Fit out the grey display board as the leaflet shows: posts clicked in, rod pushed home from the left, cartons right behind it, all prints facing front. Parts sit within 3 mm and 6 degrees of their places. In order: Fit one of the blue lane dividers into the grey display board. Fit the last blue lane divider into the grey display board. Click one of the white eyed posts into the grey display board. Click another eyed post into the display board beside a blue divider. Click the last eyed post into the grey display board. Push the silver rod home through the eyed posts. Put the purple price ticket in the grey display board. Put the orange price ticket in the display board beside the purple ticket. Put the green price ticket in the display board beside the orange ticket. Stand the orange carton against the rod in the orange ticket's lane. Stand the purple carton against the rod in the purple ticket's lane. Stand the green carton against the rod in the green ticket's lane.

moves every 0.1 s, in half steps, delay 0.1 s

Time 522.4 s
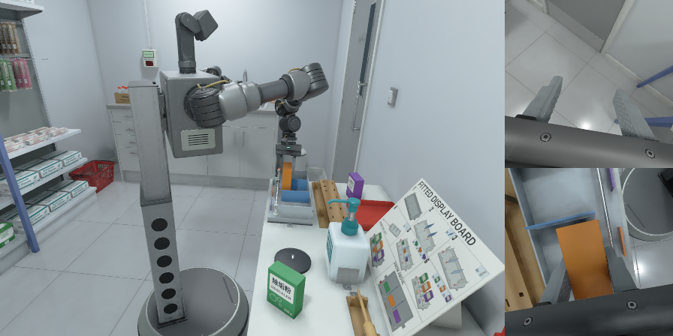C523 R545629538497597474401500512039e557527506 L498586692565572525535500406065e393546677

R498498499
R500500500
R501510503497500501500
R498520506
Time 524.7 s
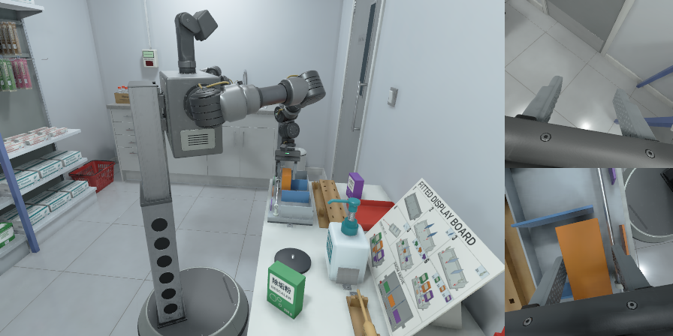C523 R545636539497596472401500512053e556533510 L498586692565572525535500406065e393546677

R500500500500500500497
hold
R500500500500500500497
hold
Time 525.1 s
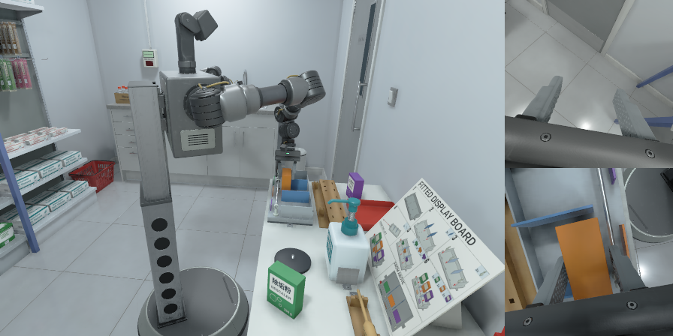C523 R545636539497596472401500512050e556533510 L498586692565572525535500406065e393546677

R501500498500500500497
Re498496503
R498500499500500500497
hold
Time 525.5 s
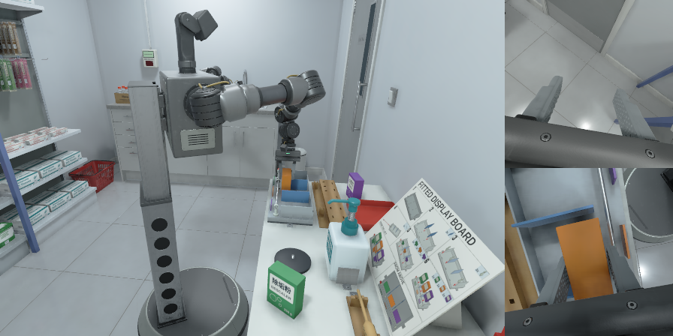C523 R545636539497596472401500512041e556533510 L498586692565572525535500406065e393546677

R500500500500500500497
hold
R500500500500500500497
hold
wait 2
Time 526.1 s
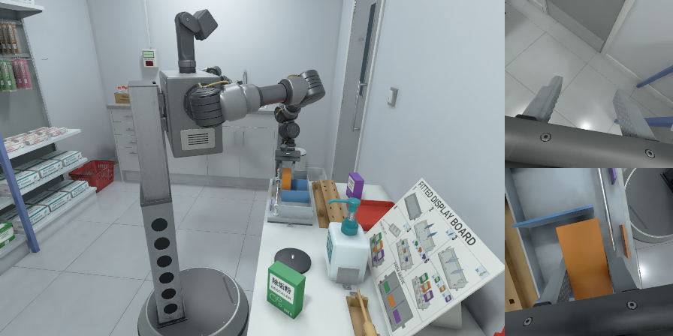C523 R545636539497596472401500512039e556533510 L498586692565572525535500406065e393546677

hold
R501496503
R501492506
R500496507
R499502504
R499504502
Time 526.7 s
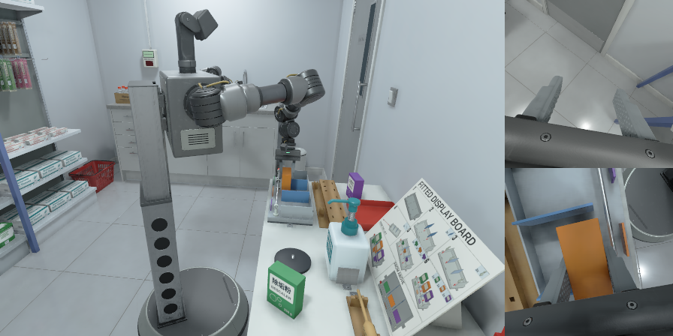C523 R545636540497596472401500512039e555532511 L498586692565572525535500406065e393546677

R500502500500500500520
hold
R500500500
hold
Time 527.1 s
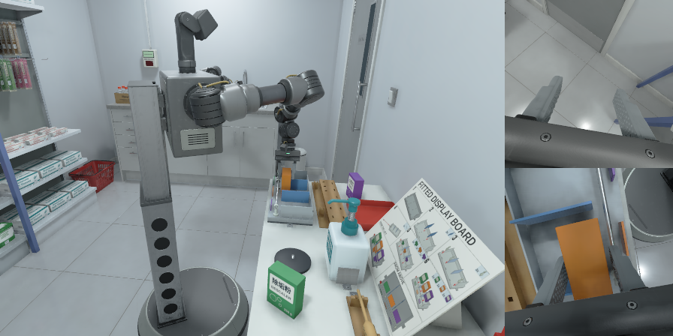C523 R545637541497596472401500512058e555533511 L498586692565572525535500406065e393546677

hold
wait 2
R500500500500500500497
hold
R498500499500500500497
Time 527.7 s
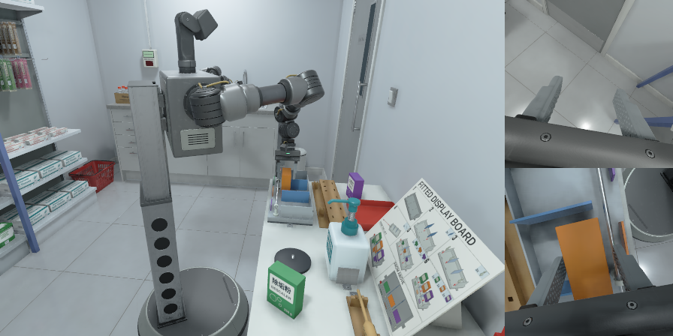C523 R545636541497596472401500512059e555533511 L498586692565572525535500406065e393546677

R498498499500500500497
hold
R501500498500500500497
hold
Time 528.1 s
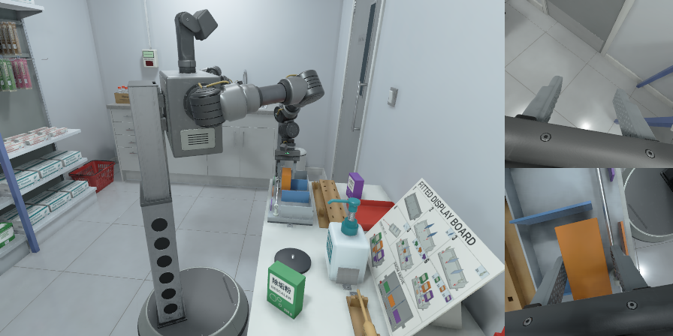C523 R545636541497596472401500512053e555533511 L498586692565572525535500406065e393546677

R500500500500500500497
hold
R500500500500500500497
hold
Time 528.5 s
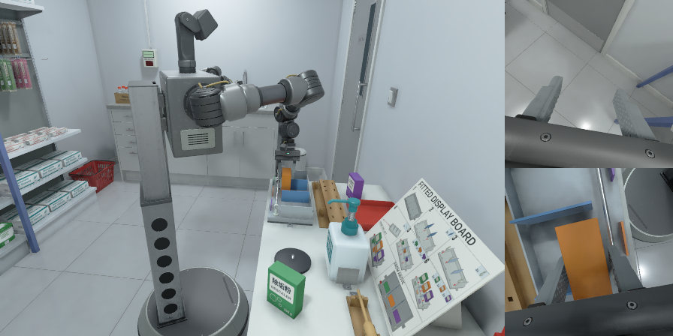C523 R545636541497596472401500512047e555533511 L498586692565572525535500406065e393546677

R501500498500500500497
hold
R500500500500500500497
hold
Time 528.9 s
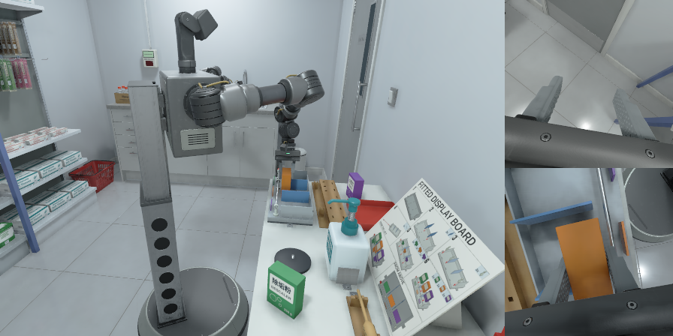C523 R545636541497596472401500512041e555533511 L498586692565572525535500406065e393546677

R500500500500500500497
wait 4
R499496502
R499492504
R501496503
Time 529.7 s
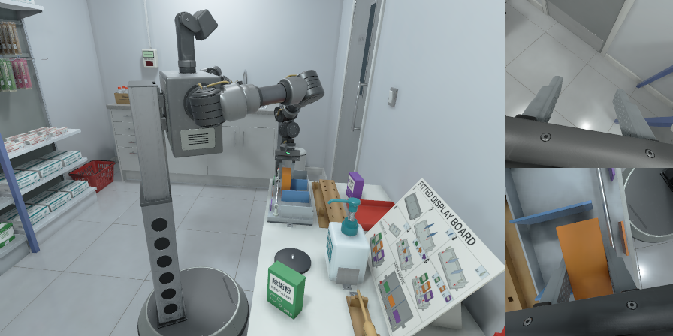C523 R545636541497596472401500512039e555533511 L498586692565572525535500406065e393546677

R501504503
hold
R500500500500500500520
hold
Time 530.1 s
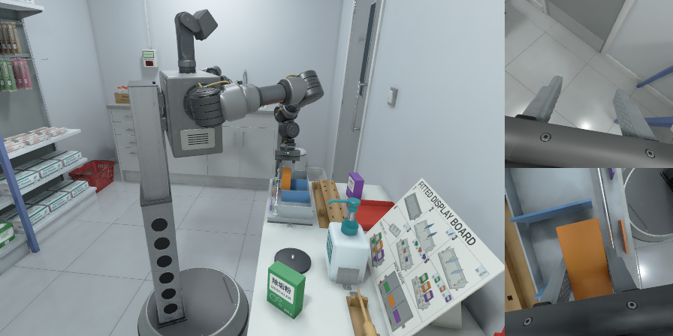C523 R545636541497596472401500512039e555533512 L498586692565572525535500406065e393546677

hold
hold
hold
hold
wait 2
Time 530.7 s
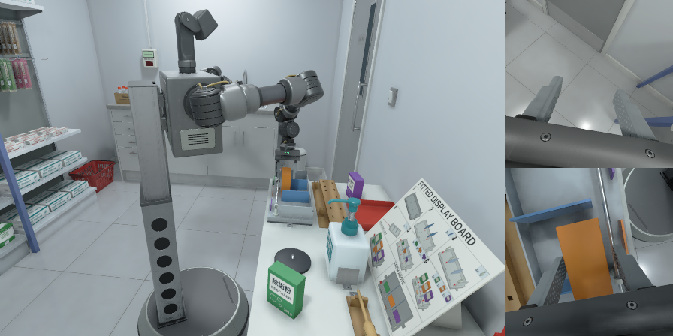C523 R545636541497596472401500512059e555533512 L498586692565572525535500406065e393546677

R500484500
R500464500
R501438503
R501422503e491440492
